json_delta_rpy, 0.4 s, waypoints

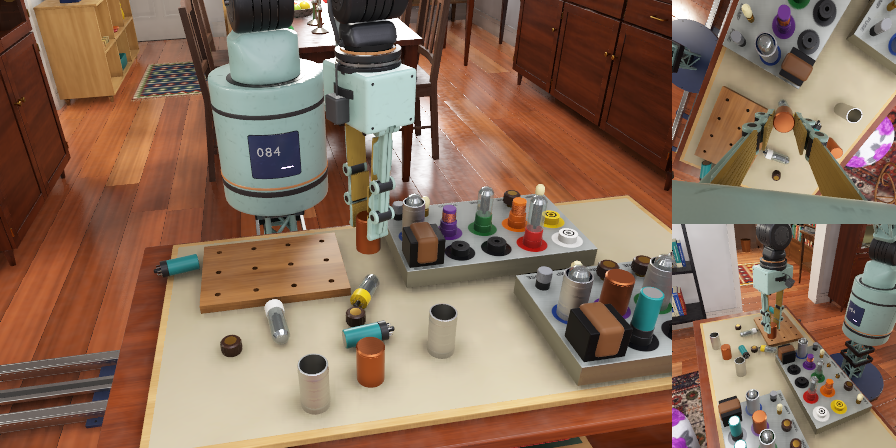R 690 119 159, 2 -1 -100, 93 36 1, 38. Base. Camera 1453 -40 617, -85 12 -52, 16 99 -3

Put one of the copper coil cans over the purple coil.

{"arm": {"position": {"x": -68.8, "y": 125.9, "z": 53.8}, "rotation": {"roll": 0.7, "pitch": 0.9, "yaw": 5.7}, "grip": 0.17}}
